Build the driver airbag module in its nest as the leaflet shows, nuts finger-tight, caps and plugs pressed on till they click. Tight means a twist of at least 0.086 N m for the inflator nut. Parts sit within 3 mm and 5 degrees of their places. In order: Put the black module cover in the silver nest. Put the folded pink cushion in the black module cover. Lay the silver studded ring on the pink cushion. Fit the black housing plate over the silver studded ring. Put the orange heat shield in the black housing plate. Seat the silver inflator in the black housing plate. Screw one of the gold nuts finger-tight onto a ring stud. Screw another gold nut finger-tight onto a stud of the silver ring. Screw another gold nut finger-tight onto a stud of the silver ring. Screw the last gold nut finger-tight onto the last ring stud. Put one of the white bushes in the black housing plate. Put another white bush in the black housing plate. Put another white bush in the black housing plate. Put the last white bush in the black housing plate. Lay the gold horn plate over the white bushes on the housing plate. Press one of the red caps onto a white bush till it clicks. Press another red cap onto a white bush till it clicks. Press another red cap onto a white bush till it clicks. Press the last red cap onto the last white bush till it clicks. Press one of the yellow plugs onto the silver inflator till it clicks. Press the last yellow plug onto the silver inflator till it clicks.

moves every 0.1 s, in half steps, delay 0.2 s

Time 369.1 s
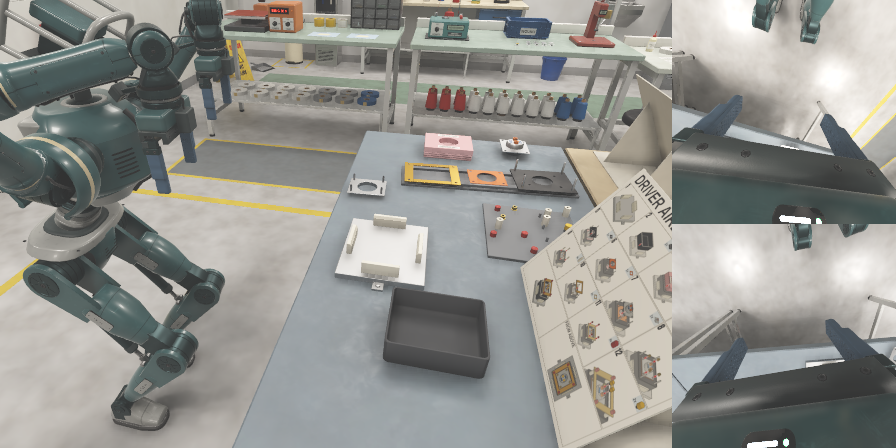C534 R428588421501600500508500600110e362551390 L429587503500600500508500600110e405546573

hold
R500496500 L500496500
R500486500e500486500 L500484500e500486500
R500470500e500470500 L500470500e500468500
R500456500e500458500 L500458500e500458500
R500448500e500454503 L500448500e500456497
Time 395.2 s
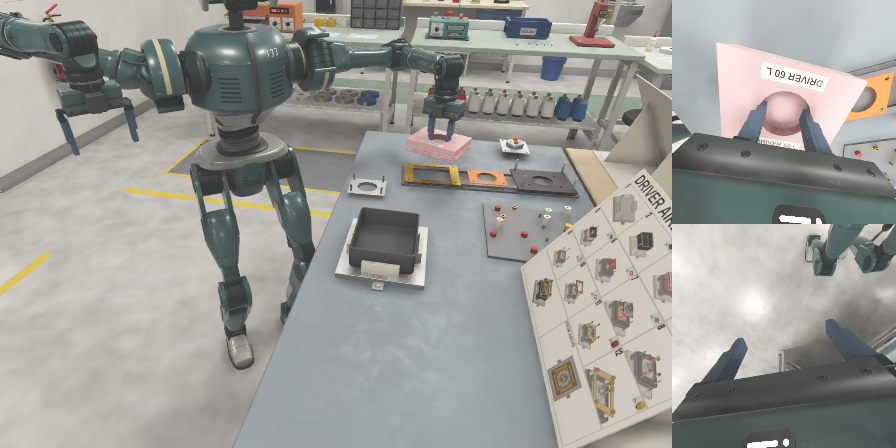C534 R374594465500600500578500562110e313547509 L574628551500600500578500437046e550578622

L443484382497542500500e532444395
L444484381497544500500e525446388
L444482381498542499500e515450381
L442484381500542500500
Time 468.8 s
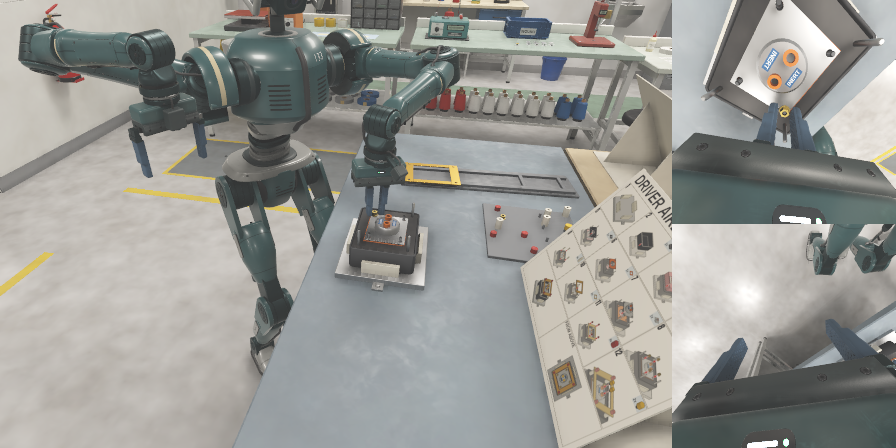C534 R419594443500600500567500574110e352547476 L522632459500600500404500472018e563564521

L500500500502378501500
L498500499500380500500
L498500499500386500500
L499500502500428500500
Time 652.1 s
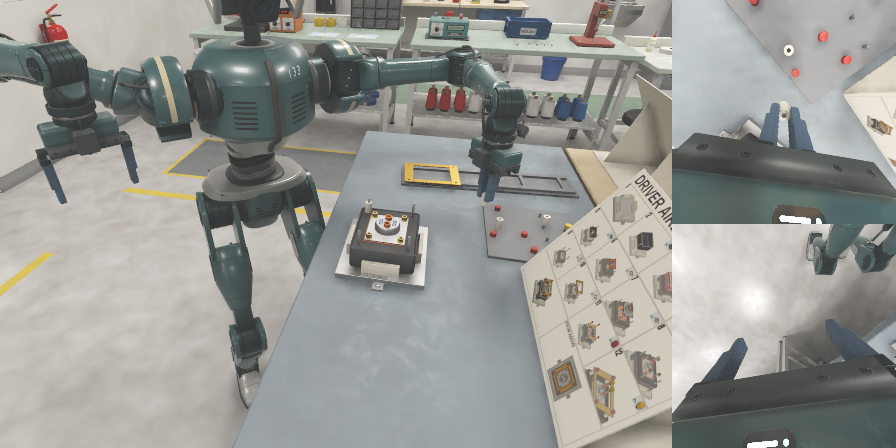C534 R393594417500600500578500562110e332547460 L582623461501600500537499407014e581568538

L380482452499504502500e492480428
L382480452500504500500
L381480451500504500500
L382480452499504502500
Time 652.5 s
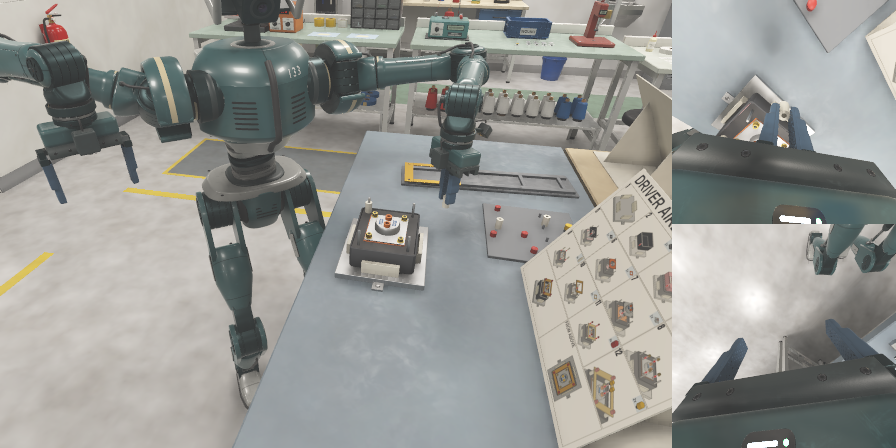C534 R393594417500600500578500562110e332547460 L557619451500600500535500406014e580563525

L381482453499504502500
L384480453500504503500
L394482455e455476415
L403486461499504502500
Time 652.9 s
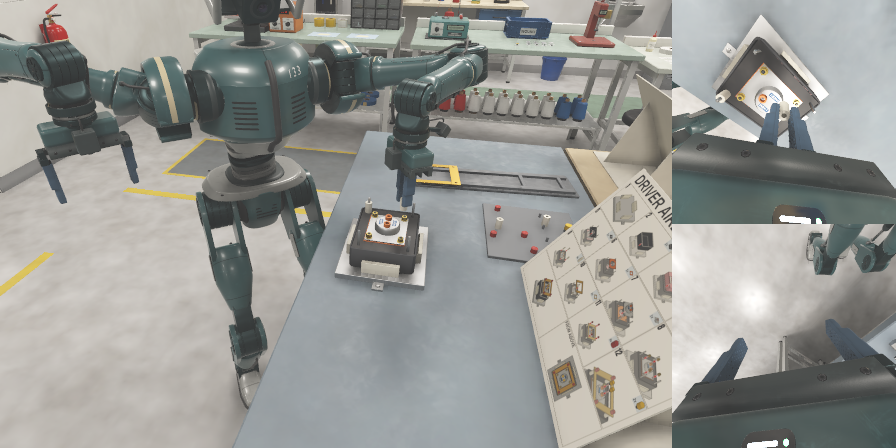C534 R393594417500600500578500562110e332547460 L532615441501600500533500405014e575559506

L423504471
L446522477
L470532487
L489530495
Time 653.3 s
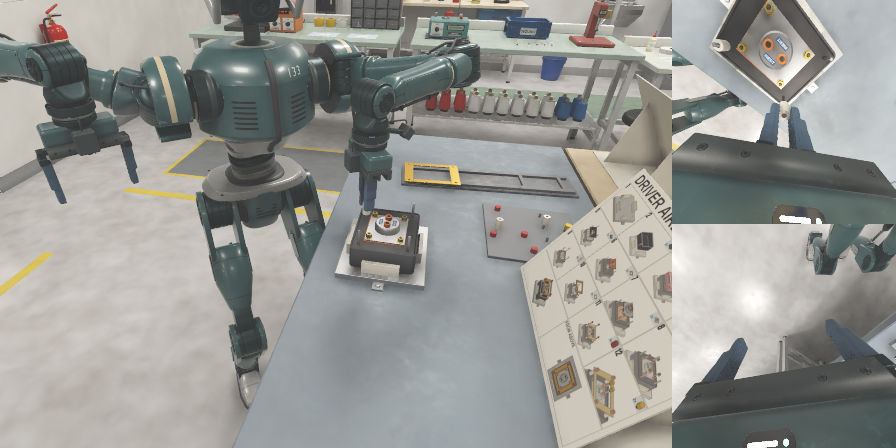C534 R393594417500600500578500562110e332546460 L514614434500600500531500405014e566555490

L500518500
hold
hold
hold
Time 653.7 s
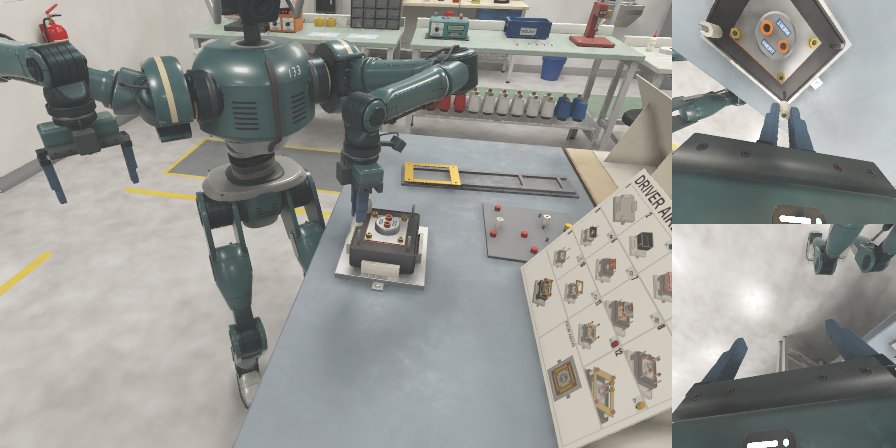C534 R393594417500600500578500562110e332546460 L511619432500600500531500405014e564558487

hold
L503508500
L504514501
L504518501
L503516500
L500514500
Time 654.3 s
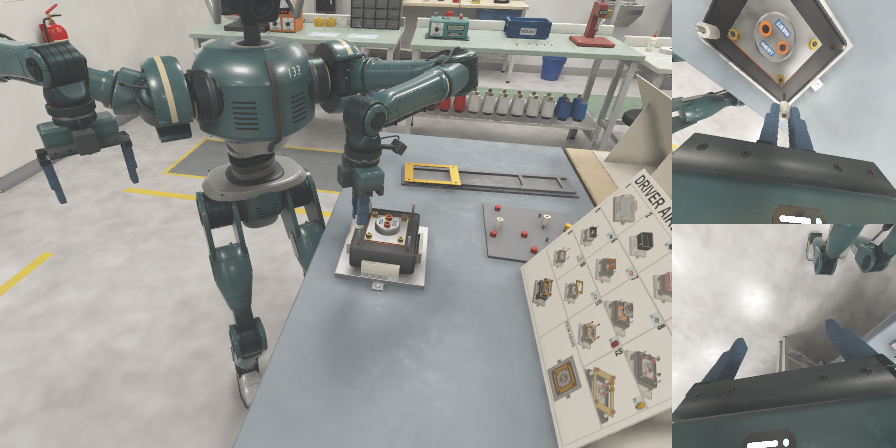C534 R393594417500600500578500562110e332546460 L512621433500600500531500405014e564559487

L500510500
hold
hold
L500500500
L500492500
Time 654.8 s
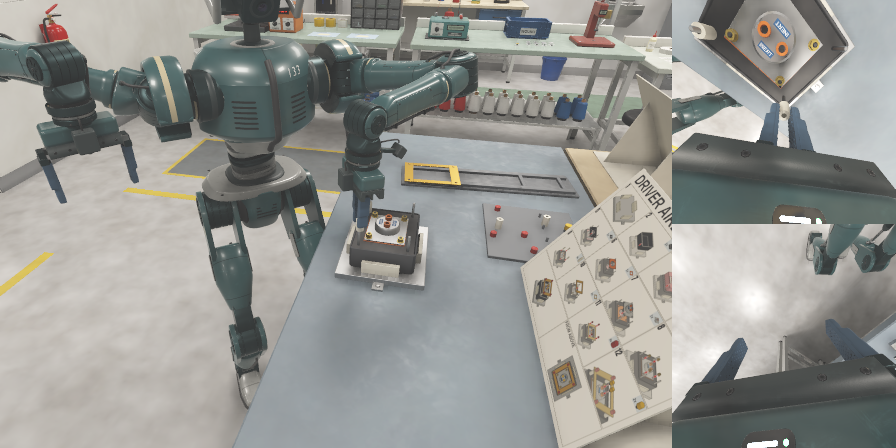C534 R393594417500600500578500562110e332546460 L512622433500600499531499405014e564560487

L500486500
L500482500
L500488500
hold
hold
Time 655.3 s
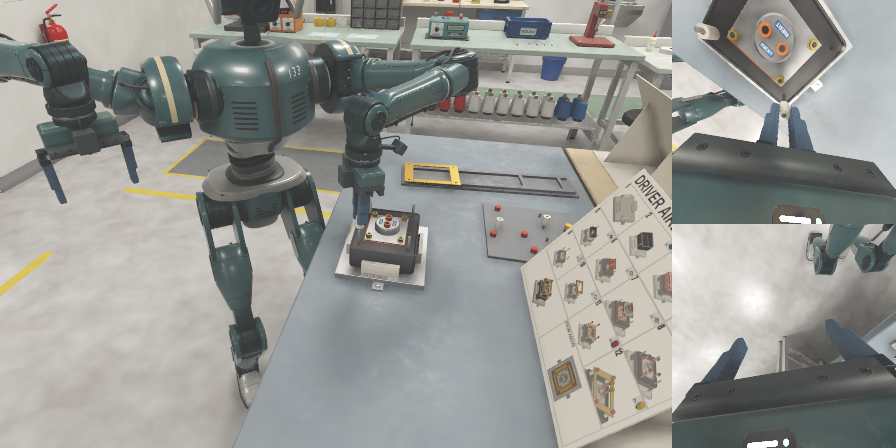C534 R393594417500600500578500562110e332547460 L512620433500600500531500405014e564559487

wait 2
L500508500
L500514500
L499516502
L500514500
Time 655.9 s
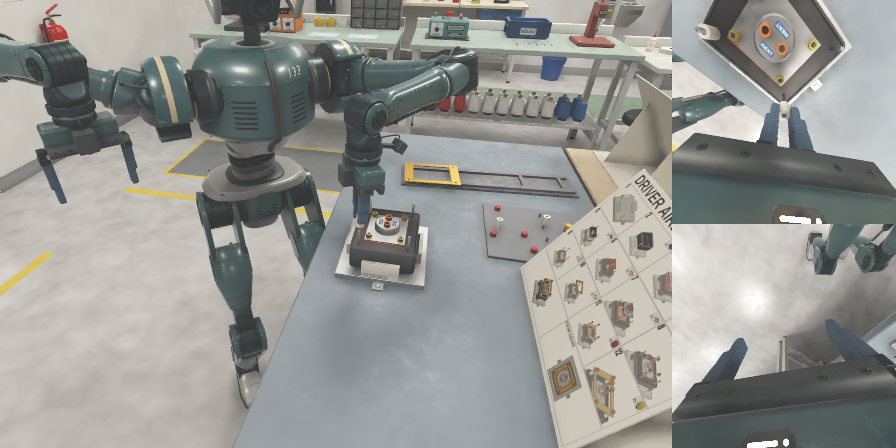C534 R393594417500600500578500562110e332546460 L512620433500600500531500405014e564559487

L500512500
L500510500
hold
L502504501
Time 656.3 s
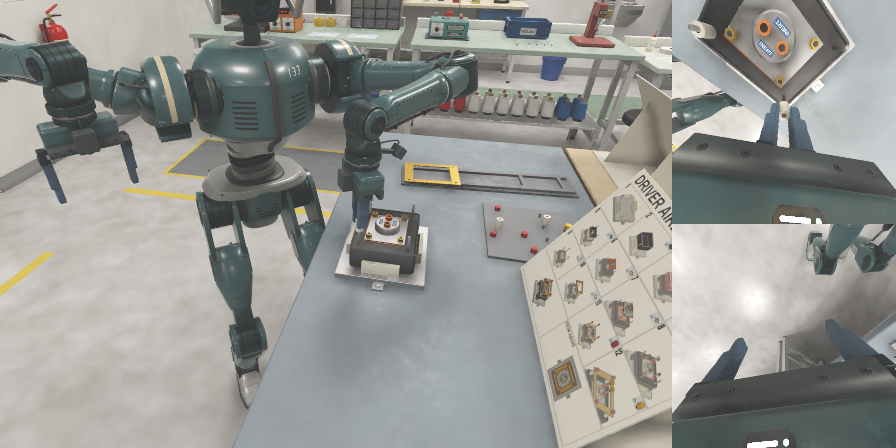C534 R393594417500600500578500562110e332546460 L512622432500600499531499405014e564560487

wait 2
L502512501
L502522501
L500530500
L500532500
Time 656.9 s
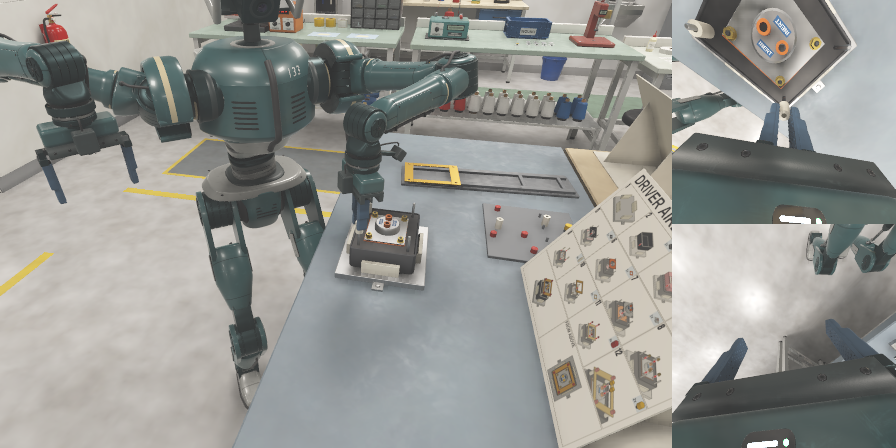C534 R393594417500600500578500562110e332546460 L512624432499600499531500405014e564561487

L500528500
L501518498
L501508498
L500504500
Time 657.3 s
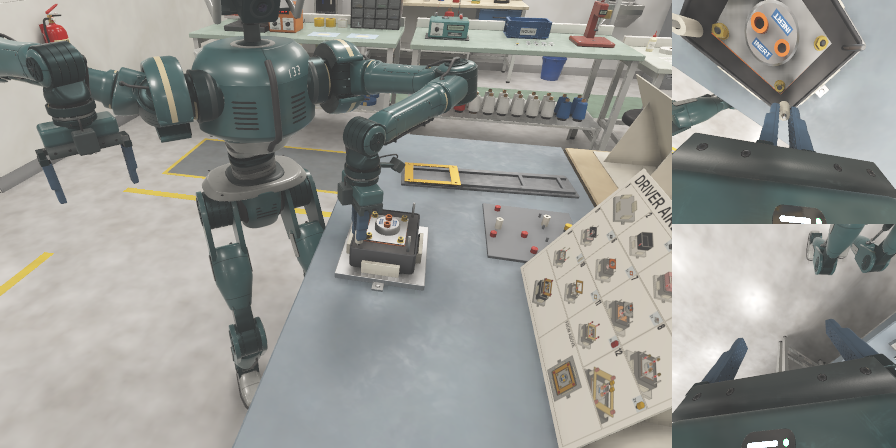C534 R393594417500600500578500562110e332546460 L512630433500600500531500405014e564564486

hold
L500500500
L500500500500500500510
hold
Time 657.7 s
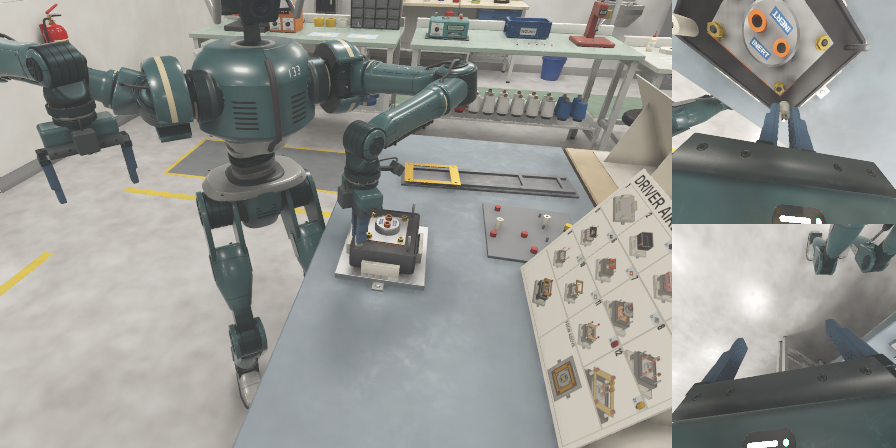C534 R393594417500600500578500562110e332546460 L512631432500600500531500405014e564564486

hold
hold
hold
hold
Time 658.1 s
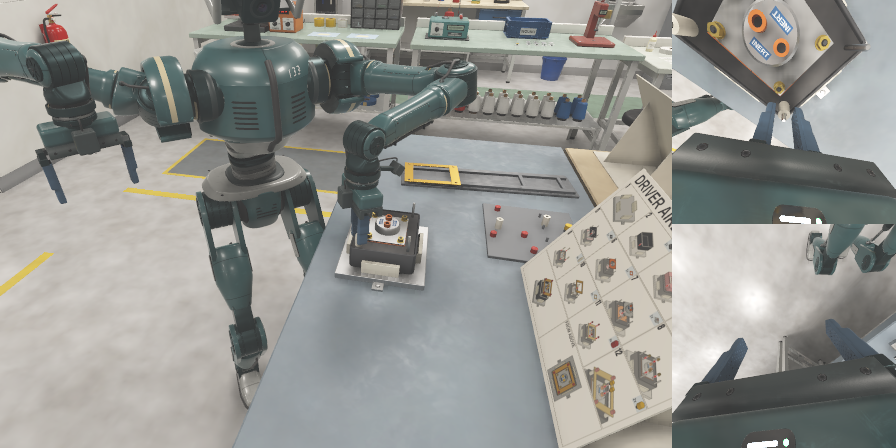C534 R393594417500600500578500562110e332546460 L512631432500600500531500405024e564564486

L500482500
L502462501500502500503
L509442504500504500500
L521436508500508500500
L547454516501518498500
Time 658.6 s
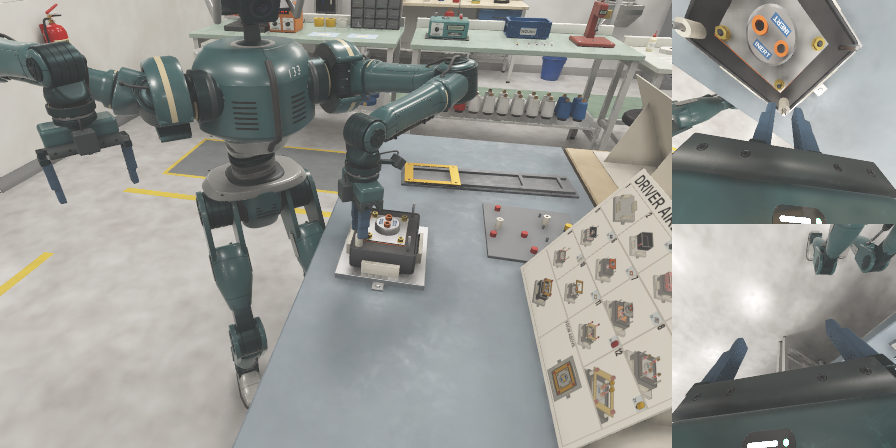C534 R393594417500600500578500562110e332546460 L512626433500600500530500405027e564563486

L572482526501530498500e534492556
L596504533500540500500
L612512539500546500500
L618514544501548498500
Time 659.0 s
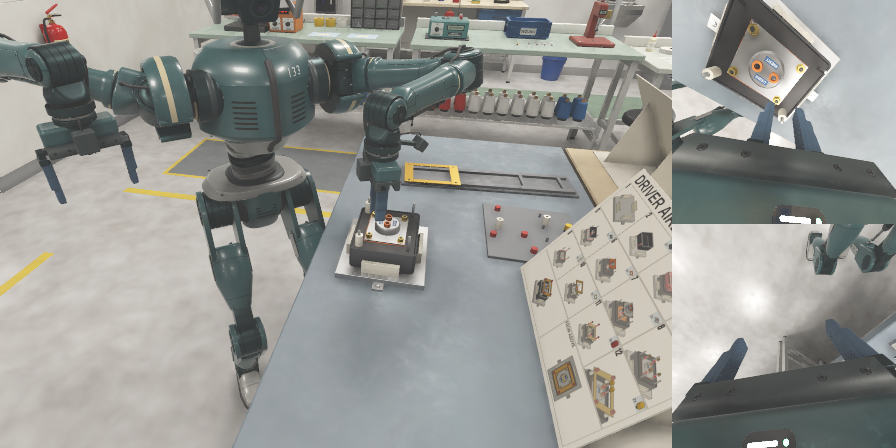C534 R393594417500600500578500562110e332546460 L524619437500600500514500401027e569559494

L621514543501548498500
L619514542500548500500
L619516542500550500500
L621514543500550497500e513514572
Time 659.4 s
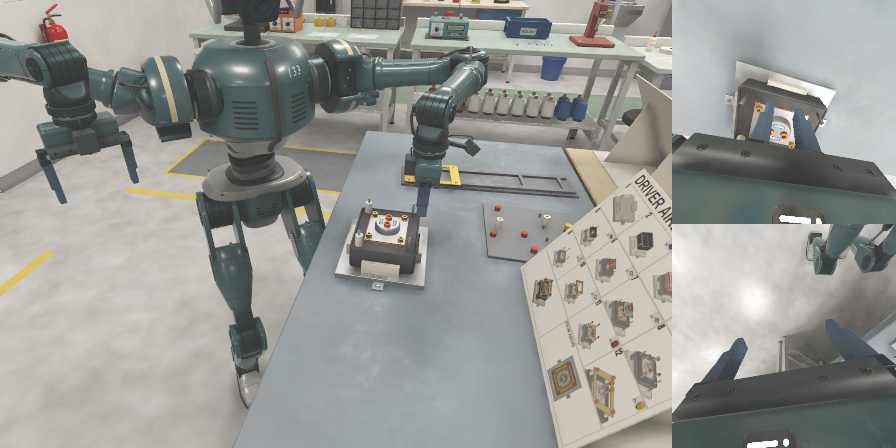C534 R393594417500600500578500562110e332546460 L548622445500600500480500402027e577563512

L621514543500550497500e507506566
L618514544500550497500
L618514544501550498500
L621514543501550498500
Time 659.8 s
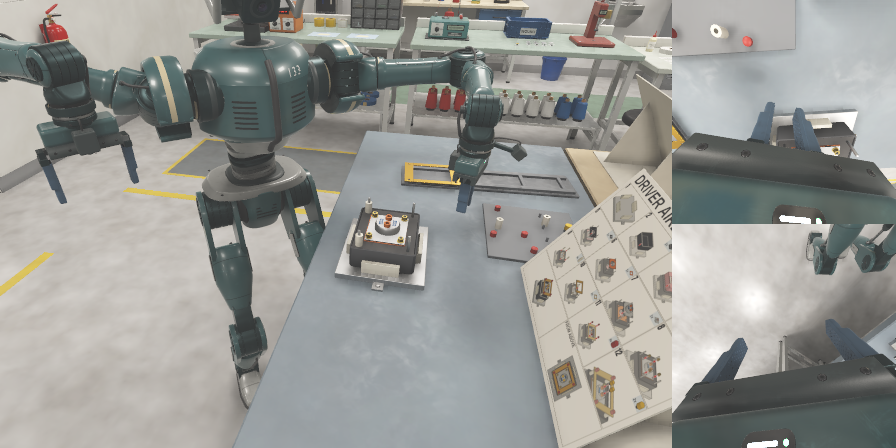C534 R393594417500600500578500562110e332546460 L570624453500600500451500413027e580566528

L619514542500550500500
L618514541500550500500
L619514542498550499500
L615514541498548499500
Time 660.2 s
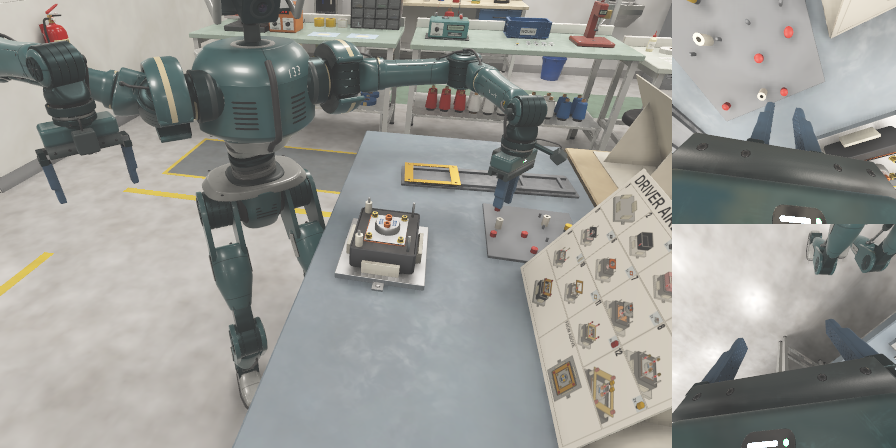C534 R393594417500600500578500562110e332547460 L598628464499600500421500439027e581569536

L611516541500548497500
L595514532500542497500
L576516524500532497500
L547530513498520499500
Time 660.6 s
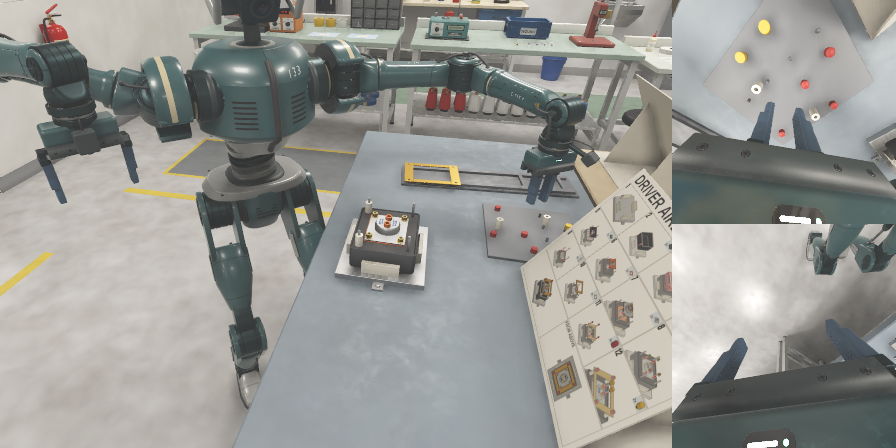C534 R393594417500600500578500562110e332547460 L622631473500600500405500469027e581571536

L525548506500512500500e501512481
L510554500e500510486
L503548500
L500536500
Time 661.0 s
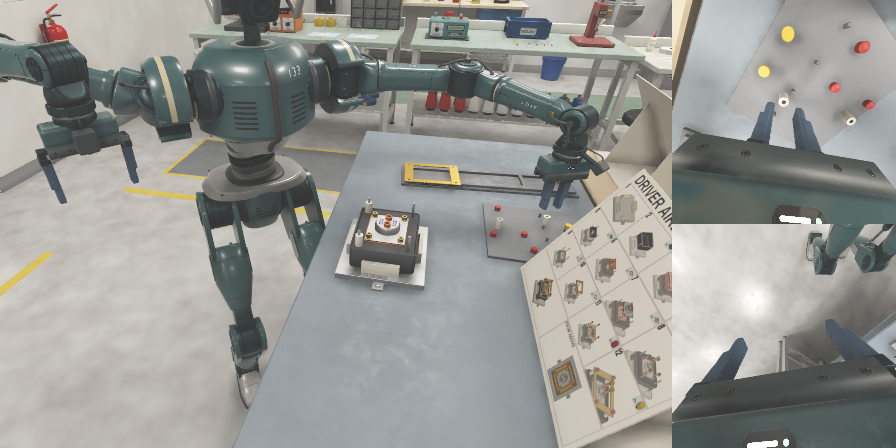C534 R393594417500600500578500562110e332546460 L631636476499600500402499482027e581573531

L500526500
L500514497
hold
L500500500
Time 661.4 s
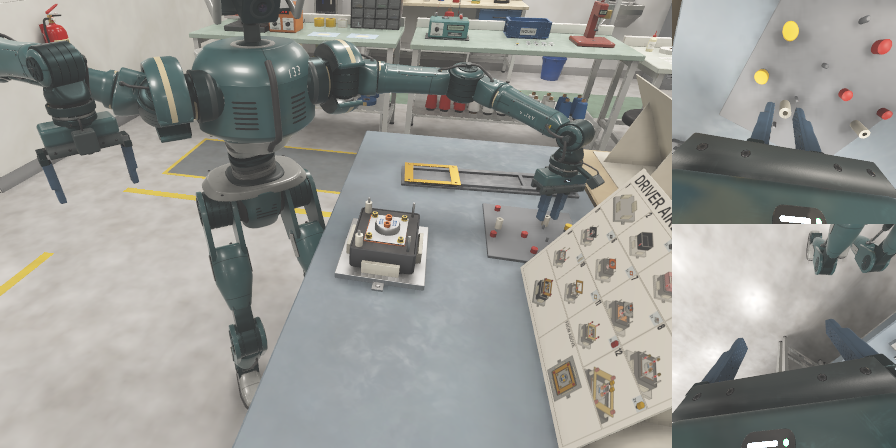C534 R393594417500600500578500562110e332547460 L631645476500600500402500482027e581575529

hold
hold
L500500500500500500473
hold
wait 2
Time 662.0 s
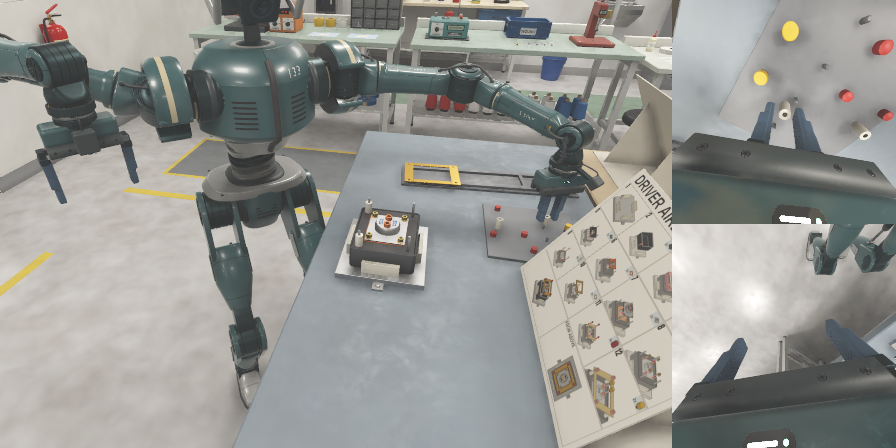C534 R393594417500600500578500562110e332547460 L631645475500600500402500482023e581576529

hold
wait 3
L500484500
L498464499
L492444497500506500500
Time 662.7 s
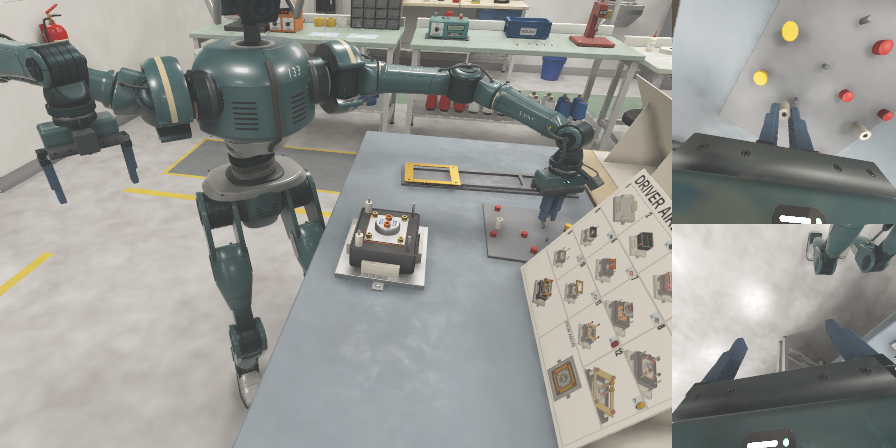C534 R393594417500600500578500562110e332547460 L631645475500600500402500482014e581576529

L481434492500514500500
L461444480500530500500
L441460469501546498500
L418474457501564498500
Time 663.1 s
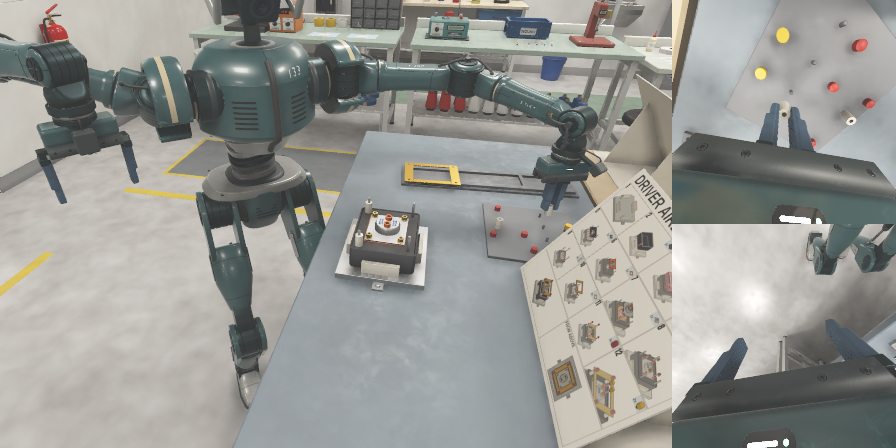C534 R393594417500600500578500562110e332547460 L630635475500600500401500487014e581572531

L400478447500576500500
L391478443500582500500
L389478442500584500500
L388480444500584500500e498484474
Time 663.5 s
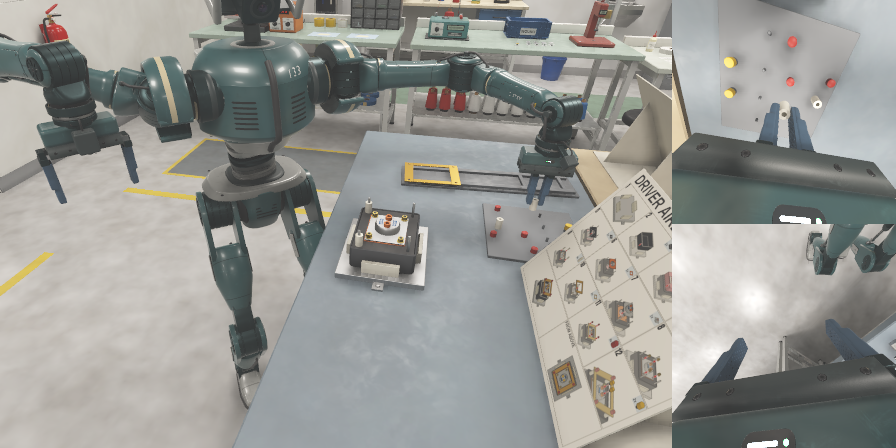C534 R393594417500600500578500562110e332547460 L614629466501600500404501529014e581570534

L389480442499584502500
L391480443500582503500
L391480443502582501500
L391480443500584500500
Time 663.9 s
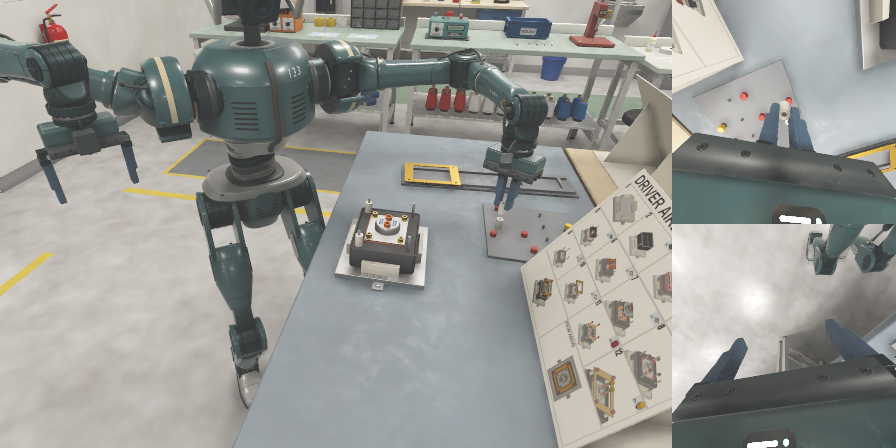C534 R393594417500600500578500562110e332547460 L590624454501600500438501579014e581567529

L391478443500584500500
L390480445500584500500
L393480444500582500500e477484425
L396480447500578500500e473482427
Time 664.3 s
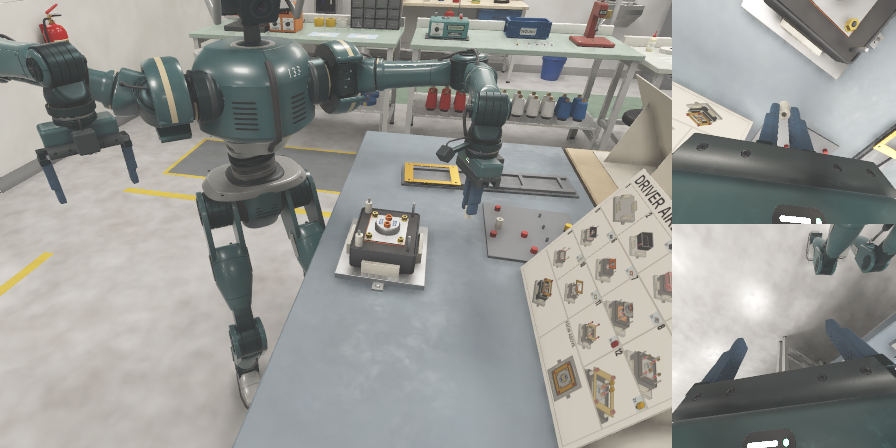C534 R393594417500600500578500562110e332547460 L568620442500600500495500600014e579565517

L403482450499572502500e469482429
L421492459499560502500e472494442
L443502470500544500500
L468514483500526500500
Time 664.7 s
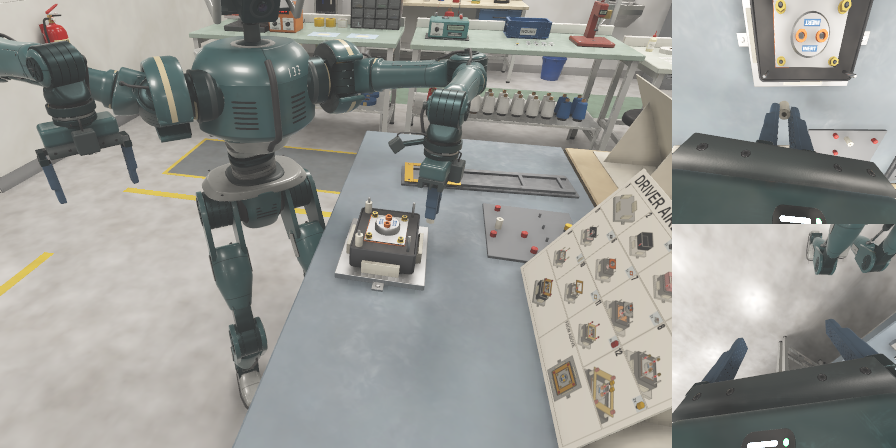C534 R393594417500600500578500562110e332547460 L546616431500600500549500587014e573562501

L487520494
L498516499
hold
L500500500500500500500
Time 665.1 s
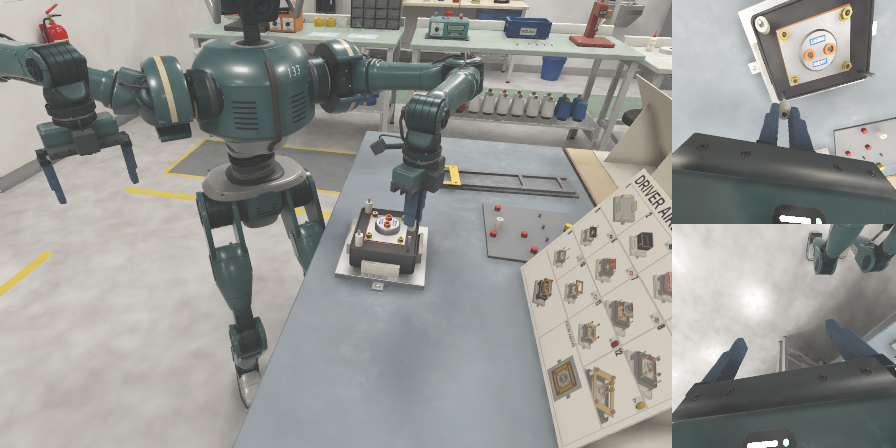C534 R393594417500600500578500562110e332546460 L538618427500600500567500574014e570563495

L500500500
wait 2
L499508502
L499514502
L499516502
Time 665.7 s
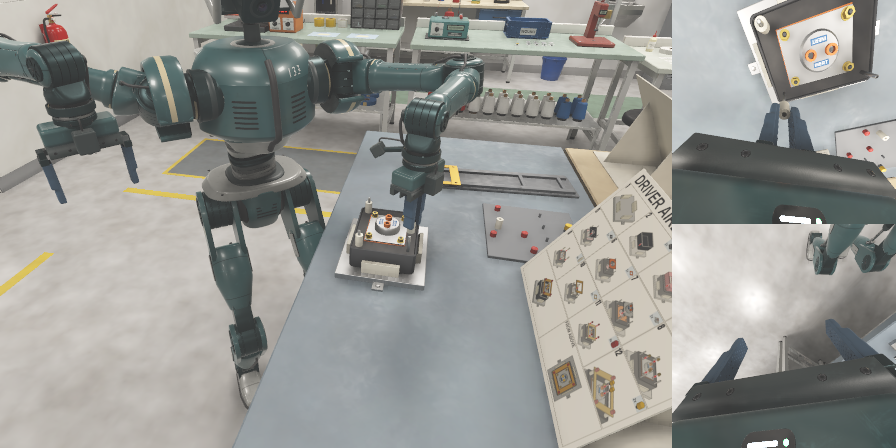C534 R393594417500600500578500562110e332546460 L538619427500600500567500574014e570564495

L500514500
L500514500
L500512500
hold
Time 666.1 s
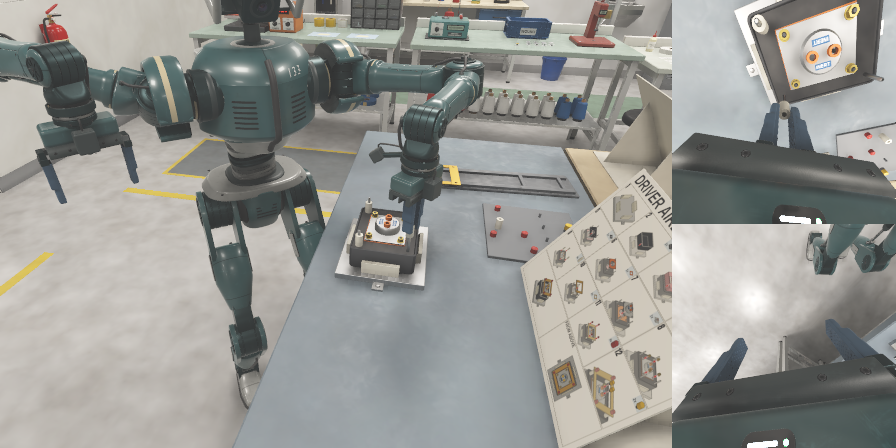C534 R393594417500600500578500562110e332546460 L537622427500600500567500574014e570565495

hold
hold
L500510500
L500522500
L500530500
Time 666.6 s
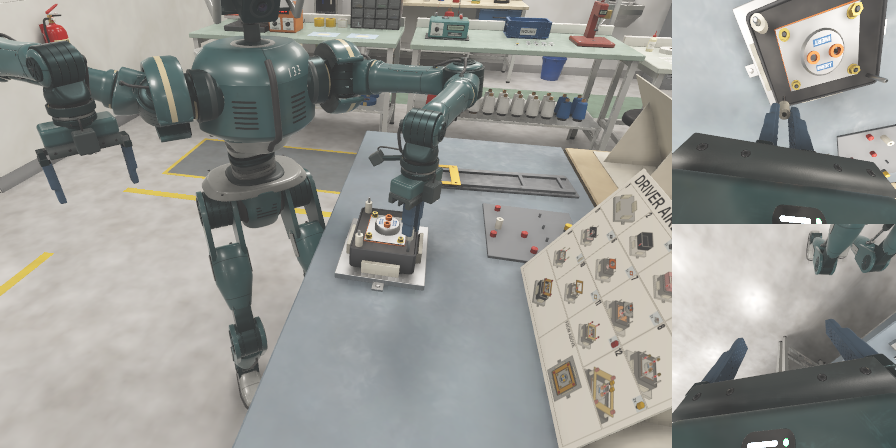C534 R393594417500600500578500562110e332546460 L537623427500600500567500574014e570566495

L500532500
L498528499
L498518499
L500508497
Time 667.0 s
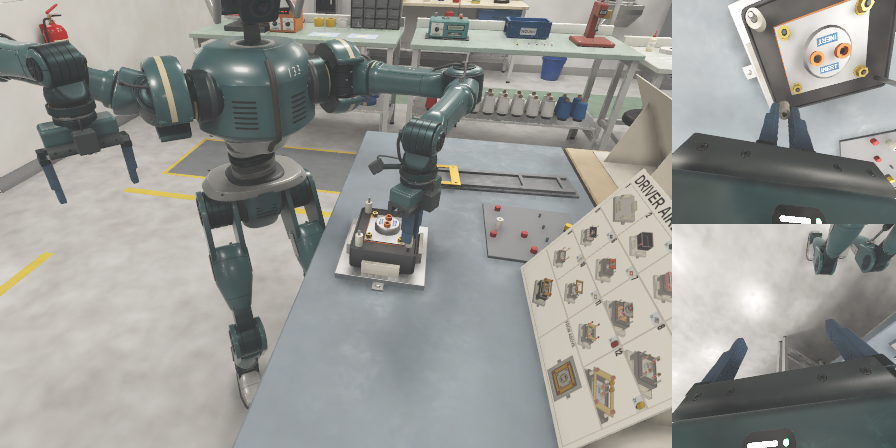C534 R393594417500600500578500562110e332546460 L537628427500600500567500574014e570568494

hold
L500500500
hold
L500500500499500502510
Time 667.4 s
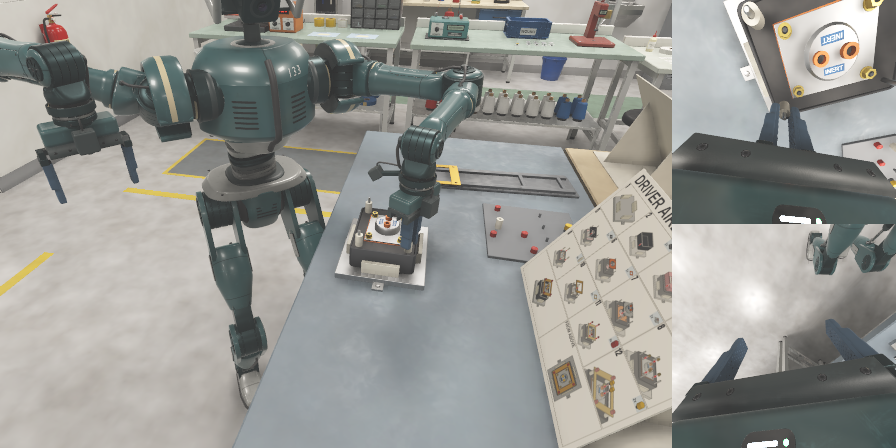C534 R393594417500600500578500562110e332546460 L537631427500600501567499574014e570569494

hold
L500500500500500500500
hold
hold
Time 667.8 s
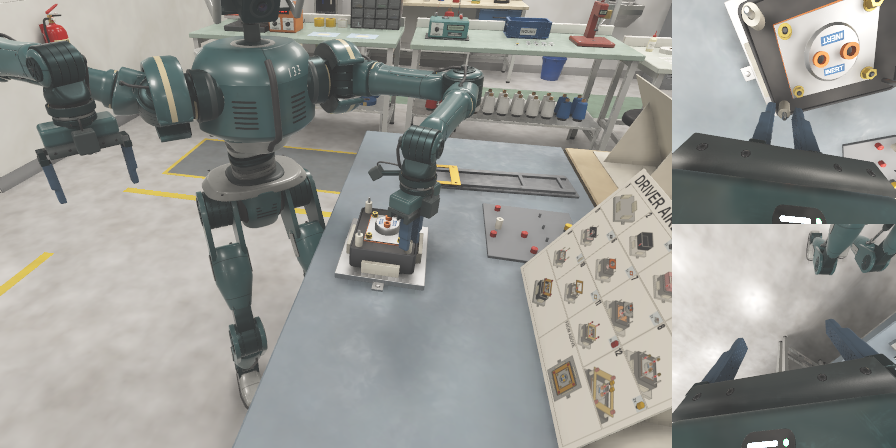C534 R393594417500600500578500562110e332546460 L537631427499600500567500574024e570569494

hold
L500482500
L502462501
L510442507
L523440519
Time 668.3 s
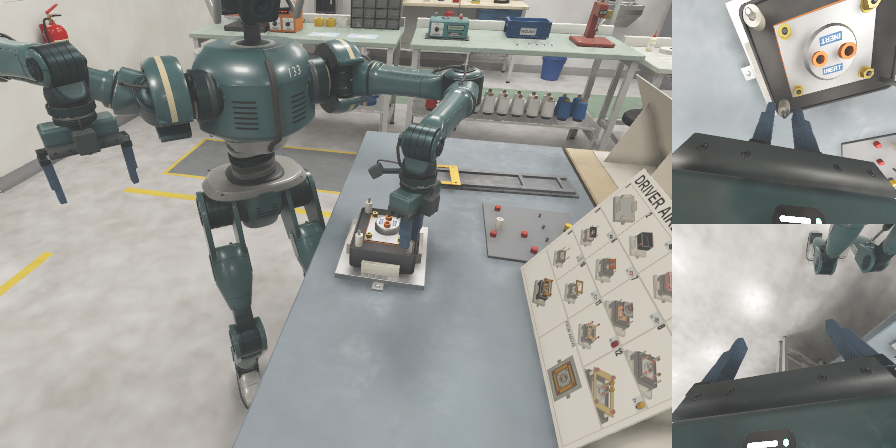C534 R393594417500600500578500562110e332546460 L537629427500600500567500574024e570569494

L548462533500498500500
L569492548500496500500
L590516563500494500500e533506582
L602524571500494500500e531506592
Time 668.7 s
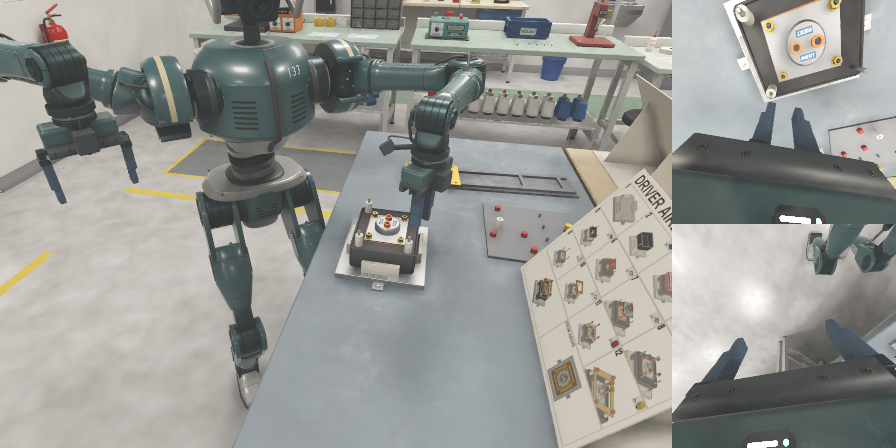C534 R393594417500600500578500562110e332546460 L542619430500600500567500574024e573565500

L607524575500492500500
L607522575501492498500
L607524575501494498500
L605524573501494498500
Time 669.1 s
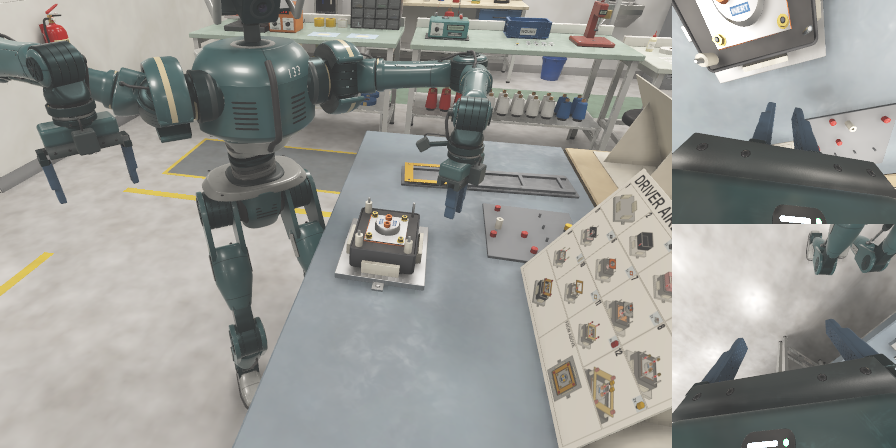C534 R393594417500600500578500562110e332547460 L565624446499600499563501578024e579567518

L607524575500494500500
L602522571500494500500
L588520562500494500500
L569522548
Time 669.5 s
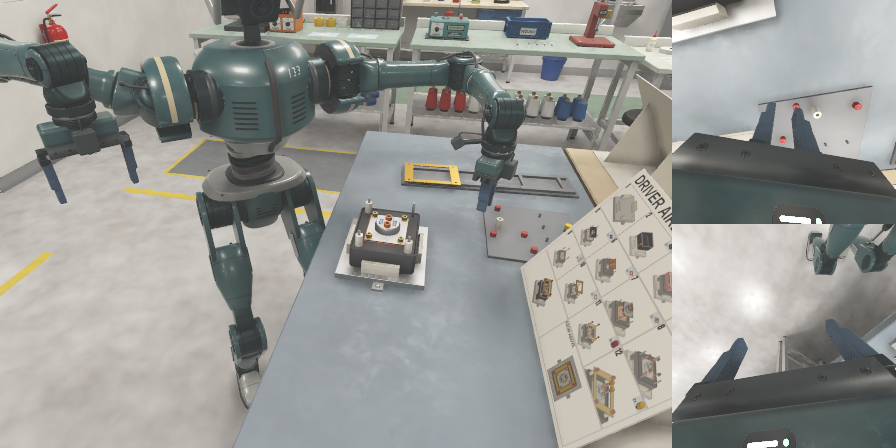C534 R393594417500600500578500562110e332547460 L584628460500600500560500580024e581570535

L547534530501496498500
L526548516
L510554507
L503550502
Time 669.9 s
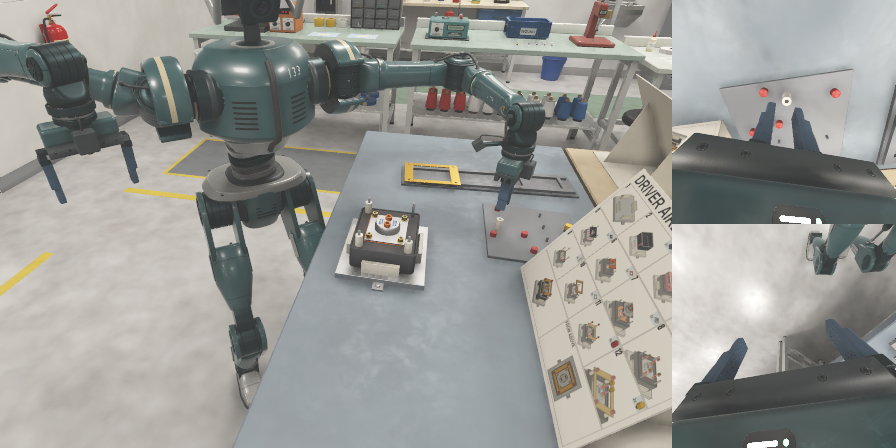C534 R393594417500600500578500562110e332547460 L600635471500600500557500582024e580573543

L500538500e502504494
L498528499e502498494
L500514497
hold
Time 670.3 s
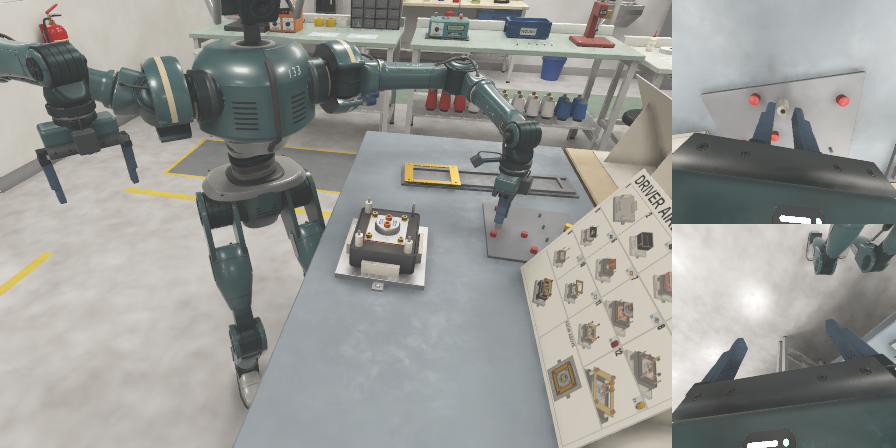C534 R393594417500600500578500562110e332547460 L601644472500600500557500582024e580575543

L500500500
hold
hold
L500500500500500500476
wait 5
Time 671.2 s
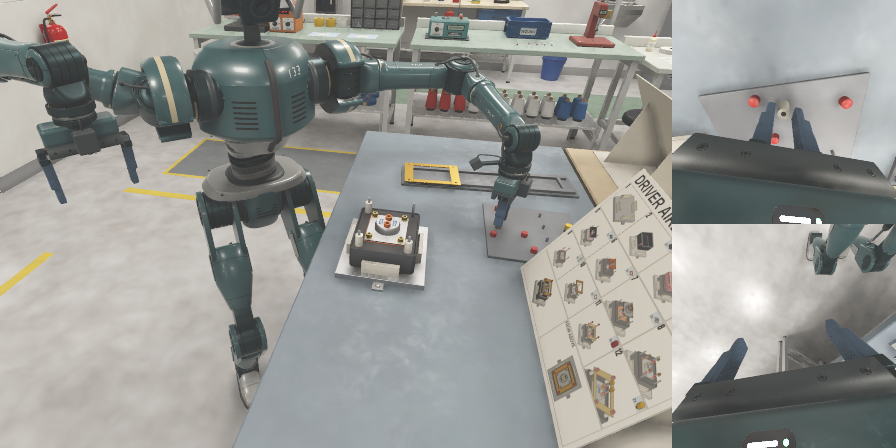C534 R393594417500600500578500562110e332547460 L601645471500600500557500582024e580574542

hold
hold
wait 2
L500482500
L497462500
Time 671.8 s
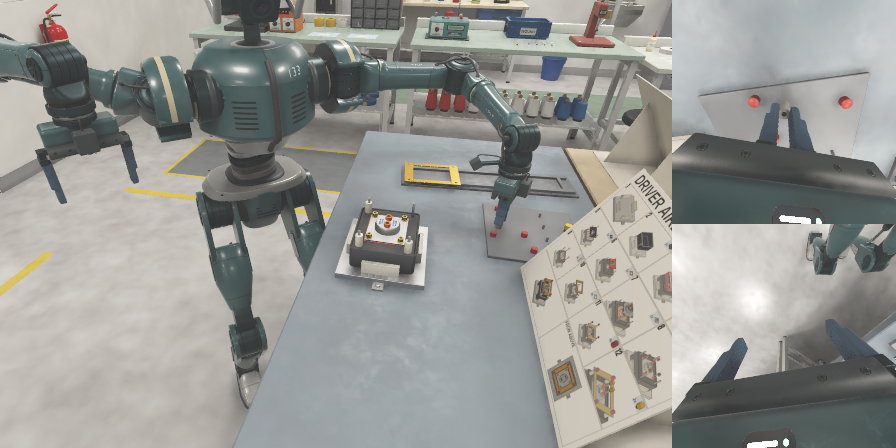C534 R393594417500600500578500562110e332547460 L601645471500600500557500582014e580574542

L488440499500496500500
L475430494500488500500
L451438490500476500500
L424452486502464501500
